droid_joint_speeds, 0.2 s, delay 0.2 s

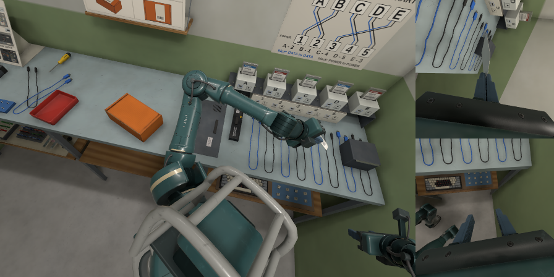R joints 139 41 -123 99 -62 66 -12, 508 -169 158, 34 20 -92, 83 -52 20, 48. L joints 135 48 -113 113 -106 49 -31, 551 138 227, 81 -29 -51, 49 -14 86, 0. Torso joints 244. Base. Camera 6 16 779, 28 43 -86, 90 -43 8

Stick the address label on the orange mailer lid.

[0.00, 0.00, 0.00, 0.00, 0.00, 0.00, 0.00, 0.57, 0.00, 0.00, 0.00, 0.00, 0.00, 0.00, 0.00, 1.00, 0.000, -0.079, 0.089, 0.54]
